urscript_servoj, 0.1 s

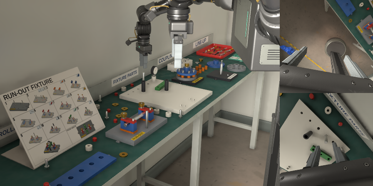R joints 91 56 -125 63 -59 16 -103, 511 -604 126, 0 0 -100, 41 -91 0, 36. L joints 144 47 -124 128 -76 33 164, 400 330 442, 0 0 -100, 0 -100 0, 110. Torso joints 886. Base. Camera 486 1482 781, 2 -93 -37, -100 -2 0
servoj([1.5873, 0.9846, -2.1862, 1.1023, -1.0242, 0.2710, -1.8031]) # right
rq_move(172) # right
servoj([2.5216, 0.8232, -2.1573, 2.2391, -1.3245, 0.5743, 2.8702]) # left
rq_move(0) # left
set_torso([0.886])
set_base([0.000, 0.000, 0.0000])

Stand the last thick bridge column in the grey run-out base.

servoj([1.5687, 0.9778, -2.1837, 1.0938, -1.0102, 0.2707, -1.7998]) # right
rq_move(191) # right
servoj([2.5214, 0.8236, -2.1578, 2.2383, -1.3247, 0.5741, 2.8688]) # left
set_base([0.000, 0.000, -0.0003])
